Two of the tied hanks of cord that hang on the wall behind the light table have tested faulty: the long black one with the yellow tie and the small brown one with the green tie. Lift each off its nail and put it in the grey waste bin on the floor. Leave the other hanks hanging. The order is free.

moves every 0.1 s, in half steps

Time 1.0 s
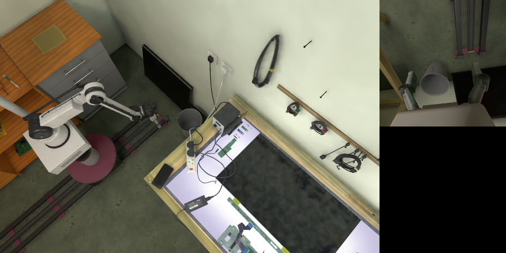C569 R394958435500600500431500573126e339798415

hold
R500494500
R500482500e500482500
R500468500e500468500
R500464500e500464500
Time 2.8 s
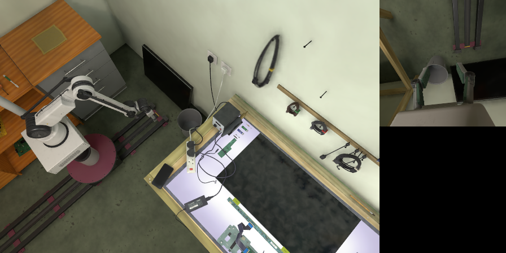C569 R394932435505600504431500573063e331774412

R500344500510500490464
R500342500510500490500
R502342500510500490500
R502342500510500490500
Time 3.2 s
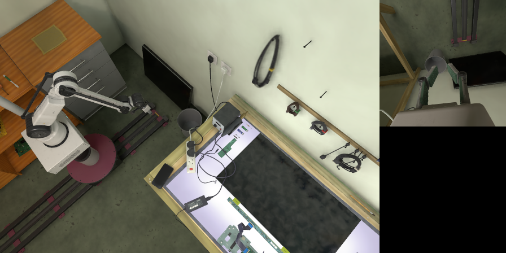C569 R394907435510599509431500573027e319754406

R502342502512500489500
R500342502512500489500
R500342502512500489500
R500342500510500490500
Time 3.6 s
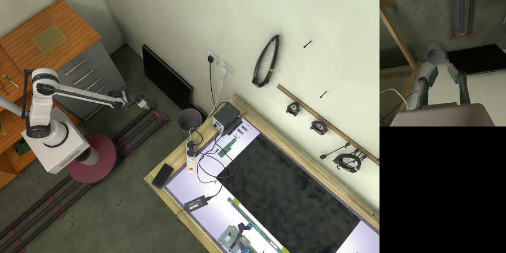C569 R394883436515598515431500573027e303739400

R500342502510500490500
R502342502510500490500
R502342502511500487500
R504342499511500487500
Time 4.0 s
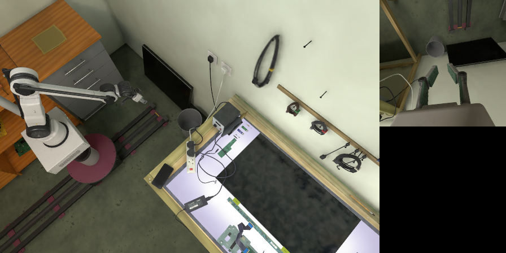C569 R394858436520596520431500573027e286728394

R507342496513500487500
R516344490515500484500
R525346482518500481500
R539350473522500479500
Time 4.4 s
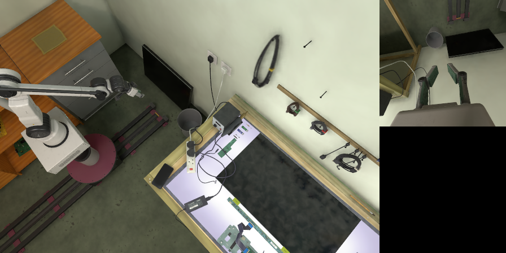C569 R396834435527593526431500572027e271722388

R553356463525500474500
R569366451528500471500
R581376440531500466500
R593388431535500463500
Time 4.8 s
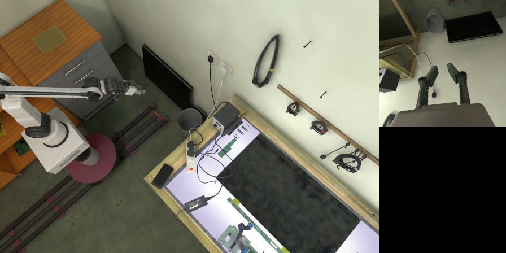C569 R405813428539584538431499572027e263719383

R603402423538500460500
R610414417538502460500
R615424412540502460500
R615430410540502460500
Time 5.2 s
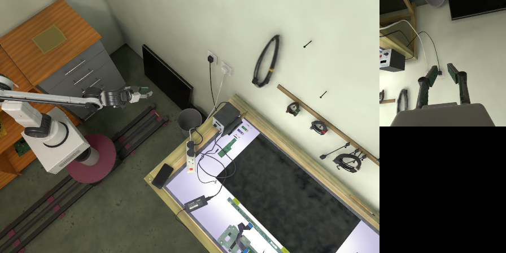C569 R420799416554565553431499572027e266720380

R617434410540502458500
R616436408538500458500
R614436408538502458500
R611436411538500460500
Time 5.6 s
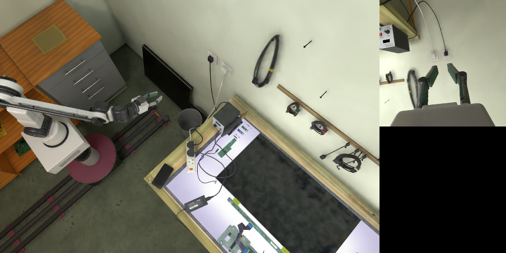C569 R438789403565541564430500572027e277723375

R606440416537502463500
R588450428530500469500
R569462443523502474500
R543476463
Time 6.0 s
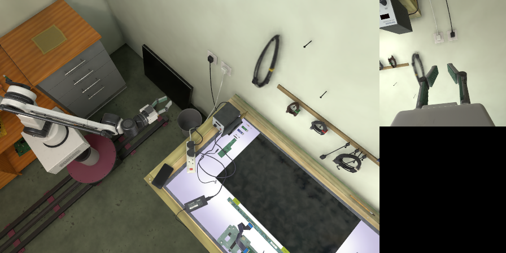C569 R452781391571518568430500572027e290729370

R522488481508502490500
hold
hold
R500500500502500500500
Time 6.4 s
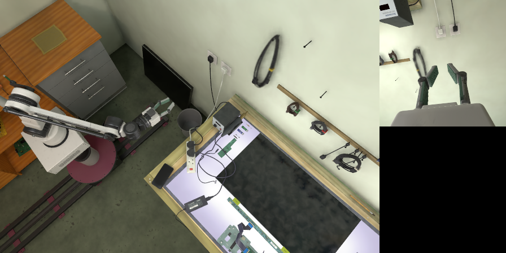C569 R455779388572513568431500572027e292730369

R500500500
hold
B504500498
B510500494
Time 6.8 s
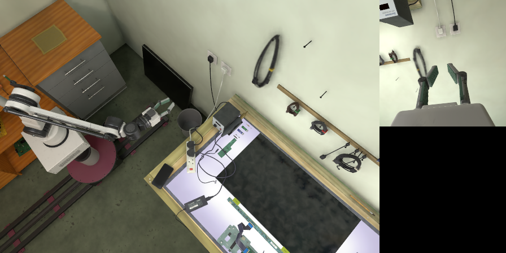C569 R455779388572512568431500573027e293730369

B518500490
B525500486
B532501482
B539502478
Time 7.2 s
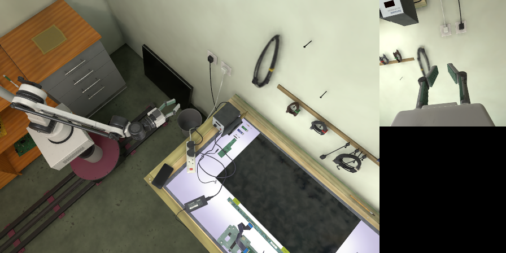C569 R464779386575512565434500576027e300730374

R500500502 B546502475
B552503471
B557505468
B561507466
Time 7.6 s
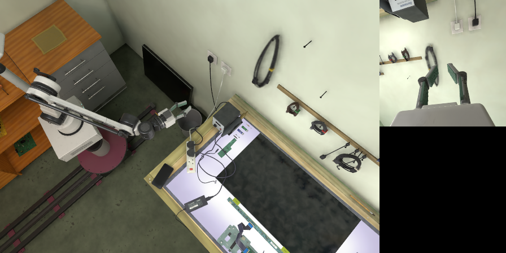C569 R479779383580512558441500581027e314730383

B565509464
B568510462
B570513461
B571516461
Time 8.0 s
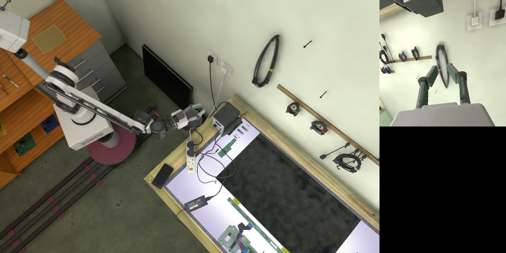C569 R498779378586512549451500587027e333730397

B572517460
B572519460
B570522460
B567523461
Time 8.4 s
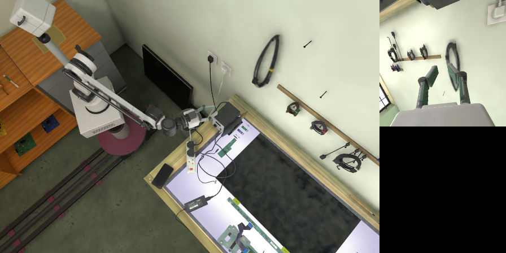C569 R514779375591512539461500592027e353731412

B564524462
B560525464
B555524467
B550523470
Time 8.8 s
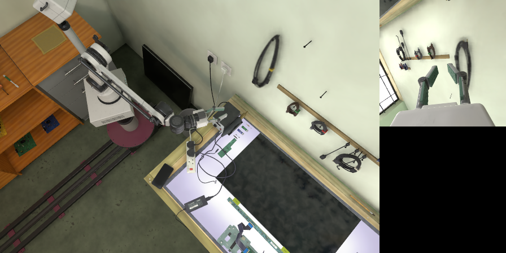C569 R526779372595512529471500596027e370730426

B544522472
B539521475
B533518479
B526515483
